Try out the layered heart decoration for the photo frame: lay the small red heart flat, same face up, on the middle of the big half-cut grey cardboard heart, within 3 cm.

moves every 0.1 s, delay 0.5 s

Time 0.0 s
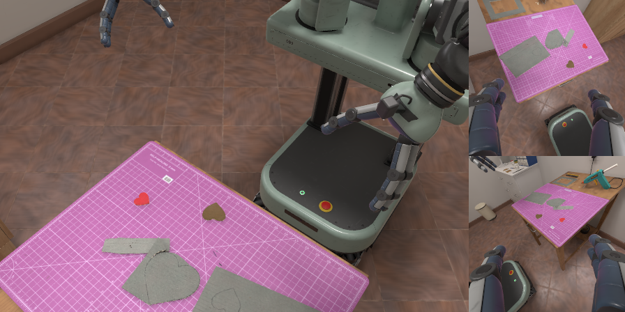C550 R446634459527557422404516478126t500425646i512574647m488574647e454605509 L546624353449585490460487591126t500575645i512426647m488426647e587583379

R500499500 L500499500
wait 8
R501500498t500501500i500499500m500499500
R501503490500503501500t500512500i500488500m500488500
R502506480501507503500
R502510470501511504500t500511499i500489499m500489499
R502512463502513505500t500507499i500490499m500490499
R502514459502515505500t500506500i500489500m500489500
R503514457502515505500t500506500i500488500m500488500
R503515457502516504500t500506500i500488499m500488499
R503515457502516504500t500507500i500488495m500488495
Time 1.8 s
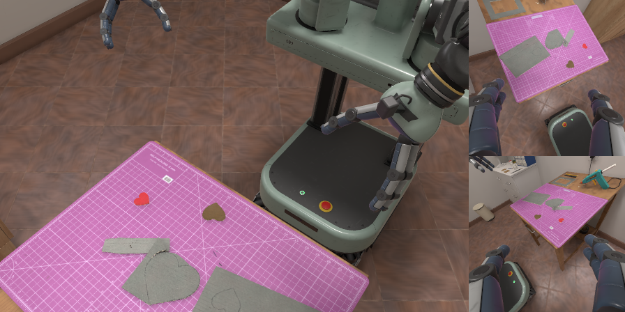C550 R446635457525557422403515481113t500434646i512564647m488564647e456605508 L546624353449585490460487591126t500575645i512426647m488426647e587583379

R502516457502516504500t500508500i500488490m500488490
R503516457502516503500t500509500i500487485m500487485
R503516457502516503500t500509497i500489489m500489489
R503516457502515503500t500509493i500491493m500491493
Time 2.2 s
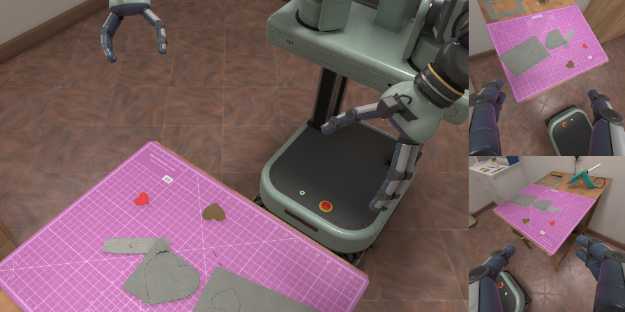C550 R447639444510560420401511496093t500442646i512552647m488552647e464608498 L546624353449585490460487591126t500575645i512426647m488426647e587583379

R503517457502515502500t500509490i500497498m500497498
R502518457502515502500t500513486i500497499m500497499
R502519457502515501500t500511490
R502518457503514501500t500508495i500499500m500499500
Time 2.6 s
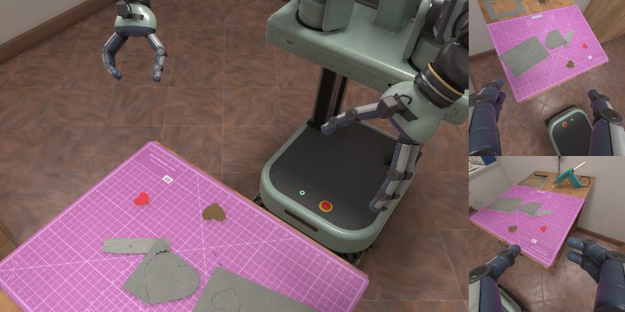C550 R447644431494562422401507513067t500451646i512536637m488536637e473612487 L546624353449585490460487591126t500575645i512426647m488426647e587583379

R502519457503513501500t500500504i500495499m500495499
R502520458503513501500t500494504i500499500m500499500
R502521458503512500500t500499498
R502522459503512500500t500502496
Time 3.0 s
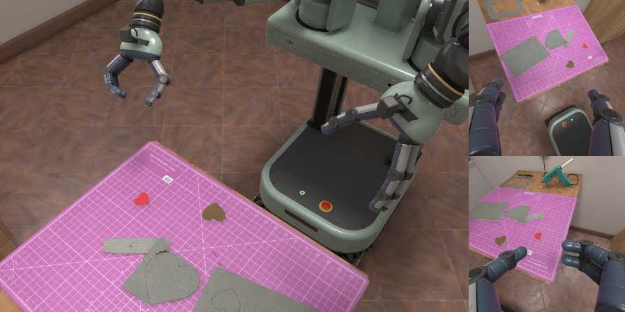C550 R447650417480564426405504529047t500464636i512528631m488528631e481615475 L546624353449585490460487591126t500575645i512426647m488426647e587583379

R502522459503511500500
R502523460503510499500t500502499
R502525461503509499500t500503499
R501526462503508499500
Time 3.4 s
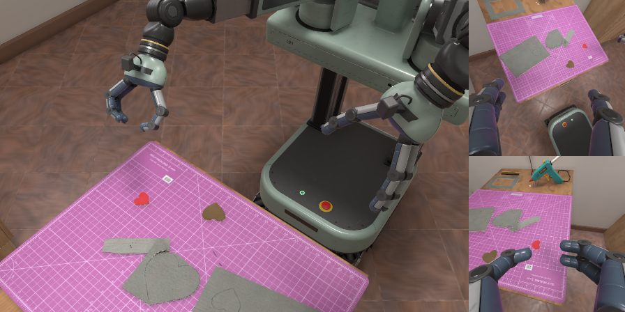C550 R447657404468566432410502544039t500468634i512525630m488525630e486619461 L546624353449585490460487591126t500575645i512426647m488426647e587583379

R501529464503507498500t500502500
R501531466503506498500
R501534471503505498500
R501535476504504498500
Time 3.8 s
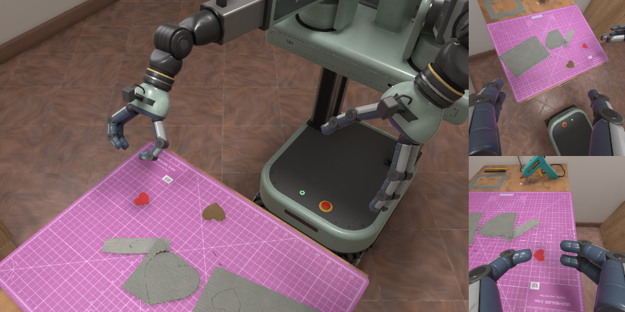C550 R447664391461568438416501554039t500470630i512526631m488526631e489624446 L546624353449585490460487591126t500575645i512426647m488426647e587583379

R501532483503502498500
R500527489502501498500
R500518495
hold
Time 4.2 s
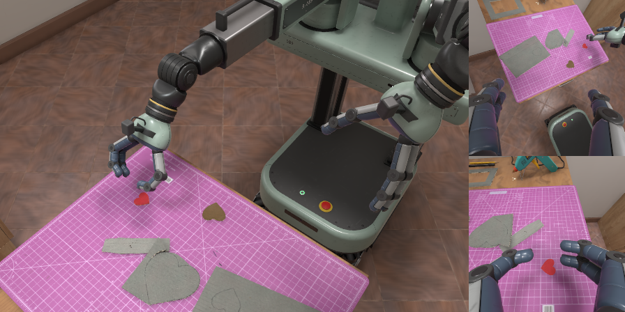C550 R447673379457571444421500561036t500473629i512526631m488526631e489630432 L546624353449585490460487591126t500575645i512426647m488426647e587583379

hold
hold
hold
hold
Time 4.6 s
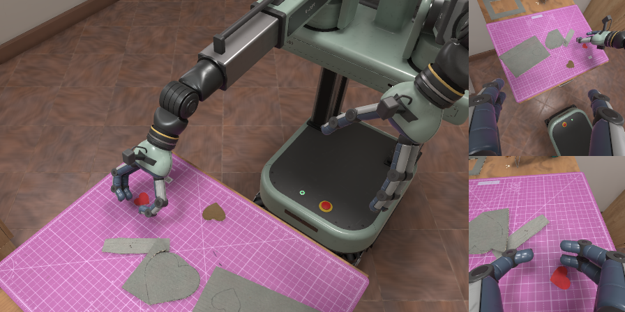C550 R447684373457574448423500564036t500473630i512526631m488526631e489637424 L546624353449585490460487591126t500575645i512426647m488426647e587583379

hold
hold
R500498501
hold
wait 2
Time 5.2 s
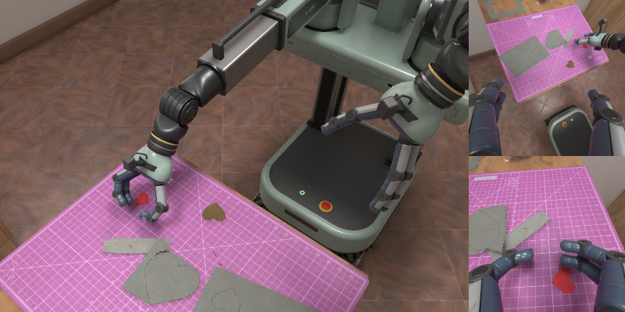C550 R447686372457574448423500564036t500473630i512526631m488526631e489639424 L546624353449585490460487591126t500575645i512426647m488426647e587583379

R500499500
R501501500
R502502500
R503503500
R503504500
R504504500
R504504500
R503504500
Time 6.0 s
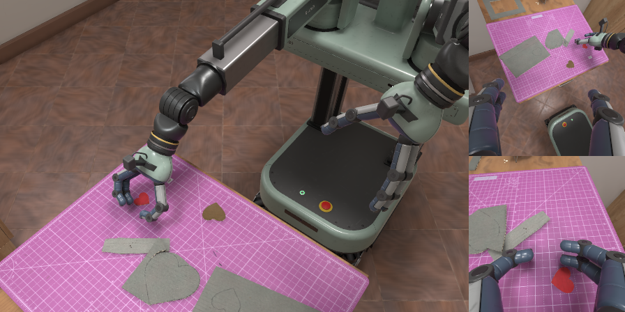C550 R447686372457574448423500564036t500473630i512526631m488526631e489639424 L546624353449585490460487591126t500575645i512426647m488426647e587583379

R501505500
R500505500
R500506500
R500505500
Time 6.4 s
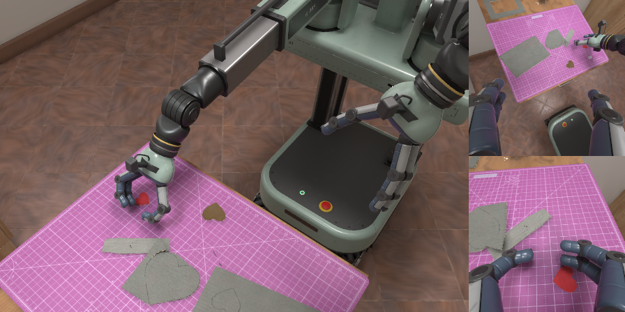C550 R448688372457574448423500564036t500473630i512526631m488526631e489640424 L546624353449585490460487591126t500575645i512426647m488426647e587583379

R500505500
R500505500
R500506500
R500499500
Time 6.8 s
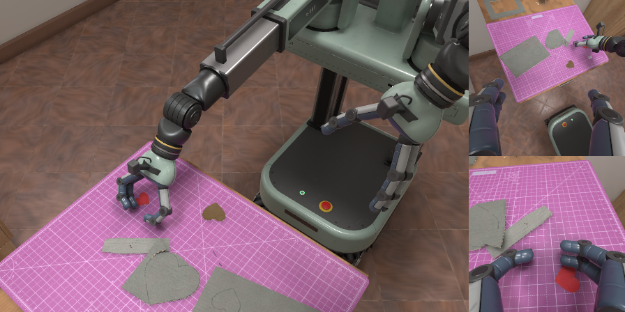C550 R449689372457574448423500564036t500473630i512526631m488526631e490642424 L546624353449585490460487591126t500575645i512426647m488426647e587583379

hold
Rm500502502
hold
hold
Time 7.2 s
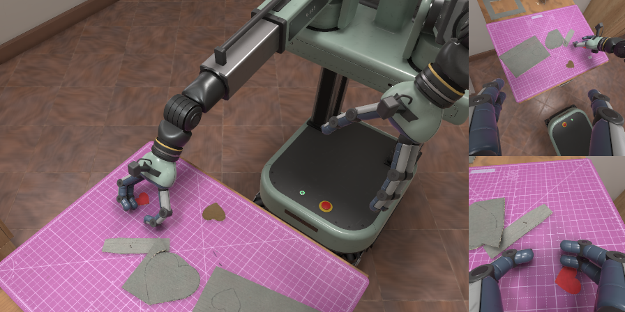C550 R449691372457574448423500564036t500473630i512526631m488526630e490643424 L547624353449585490460487591126t500575645i512426647m488426647e587583379

hold
R503499504
R506499507
R509499512m500501501
R511499514
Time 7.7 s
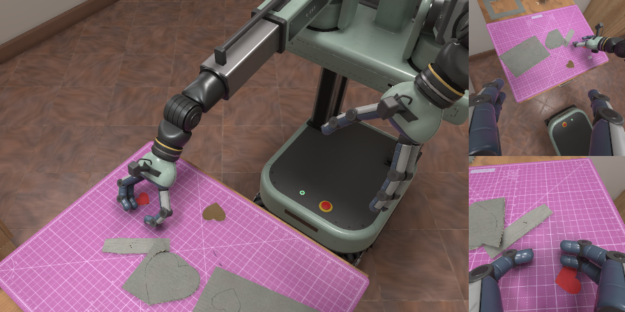C550 R449691372457574448423500564036t500473630i512526631m488526630e490643424 L547624353449585490460487591126t500575645i512426647m488426647e587583379

R512499516
R513499516
R512499515
R511499513
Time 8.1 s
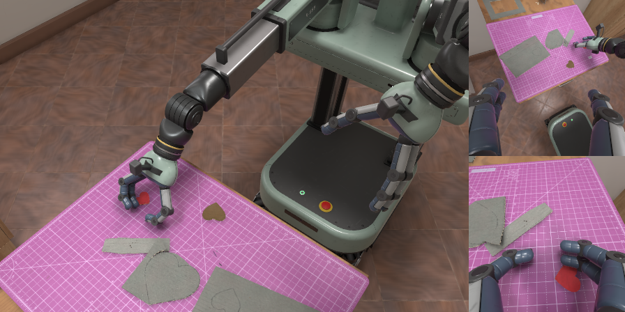C550 R450690373457574448423500564036t500473630i512526631m488527631e491643424 L546624353449585490460487591126t500575645i512426647m488426647e587583379

R507497509501501499500
R504495505502503497500m500499499
R501493502504507494500
R500491501505510491500
